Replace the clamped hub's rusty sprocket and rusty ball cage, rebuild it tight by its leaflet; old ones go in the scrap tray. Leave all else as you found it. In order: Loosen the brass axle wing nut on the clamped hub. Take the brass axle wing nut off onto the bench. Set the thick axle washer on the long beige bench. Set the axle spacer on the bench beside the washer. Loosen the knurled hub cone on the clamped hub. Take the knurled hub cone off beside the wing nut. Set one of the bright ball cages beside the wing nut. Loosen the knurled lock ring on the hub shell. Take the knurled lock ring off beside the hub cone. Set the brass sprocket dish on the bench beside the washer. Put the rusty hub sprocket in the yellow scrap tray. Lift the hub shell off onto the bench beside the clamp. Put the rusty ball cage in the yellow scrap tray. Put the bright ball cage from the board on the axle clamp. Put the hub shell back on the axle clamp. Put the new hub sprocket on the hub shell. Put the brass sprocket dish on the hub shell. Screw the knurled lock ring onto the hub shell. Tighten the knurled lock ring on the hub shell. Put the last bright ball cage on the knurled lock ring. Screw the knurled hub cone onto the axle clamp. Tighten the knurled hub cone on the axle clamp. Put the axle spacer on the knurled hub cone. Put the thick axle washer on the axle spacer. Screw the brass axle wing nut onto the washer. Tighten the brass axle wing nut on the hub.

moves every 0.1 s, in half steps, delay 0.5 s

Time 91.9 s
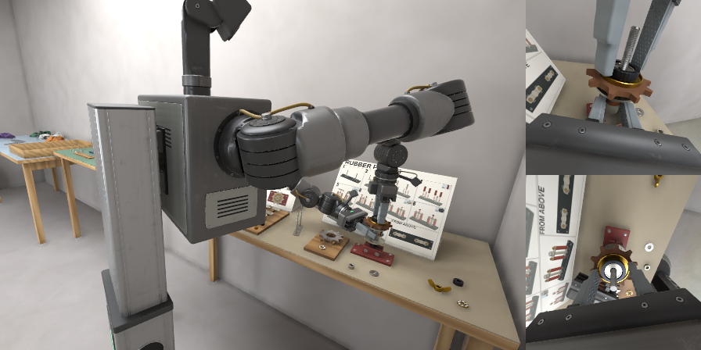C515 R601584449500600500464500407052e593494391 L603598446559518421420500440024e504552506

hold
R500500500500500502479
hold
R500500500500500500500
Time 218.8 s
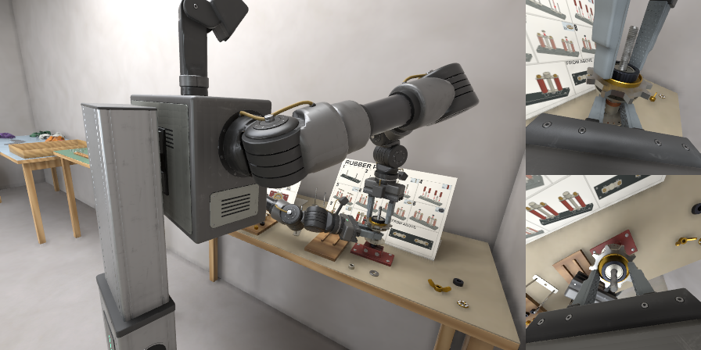C515 R601584449500600500580500440051e594488393 L604598448598517493493500400024e486578492

R500500500500390500500e504510496
R500498500500426500500
hold
hold
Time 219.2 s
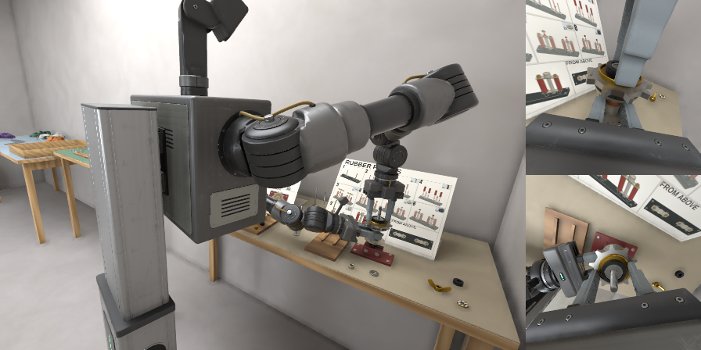C515 R601585449500600500600500509051e594488393 L604598448598517493493500400024e486578492

R500500500500500500480
hold
hold
hold
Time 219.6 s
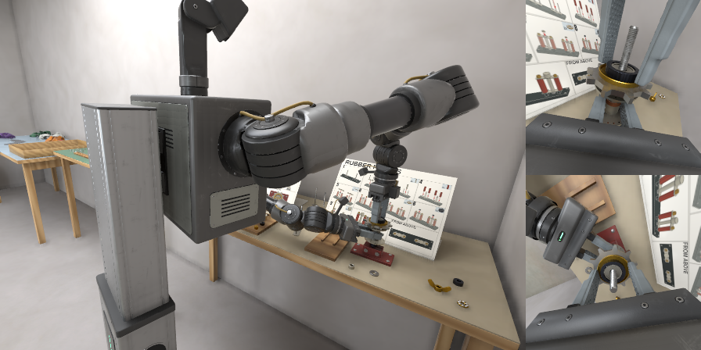C515 R601584449500600500569500572051e595489393 L604598448598517493493500400024e486579492

hold
hold
hold
hold
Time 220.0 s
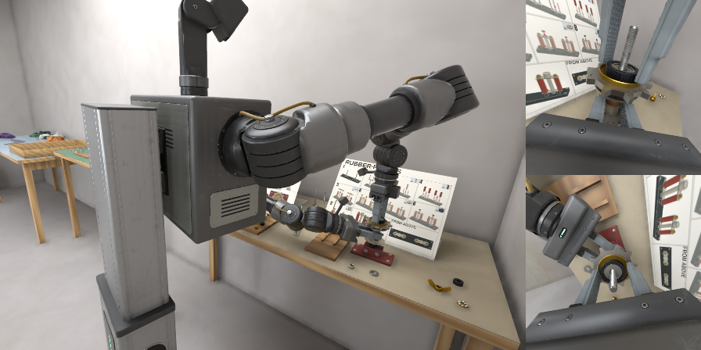C515 R601584449500600500567500574042e595489393 L604598448598517493493500400024e486578492

R500500500500544500500
R500500500500586500500
R500500500502608500500
R500500500502610500500
R500500500500610500500
R500500500500610500500e504514498
R500500500500610500500e500500500
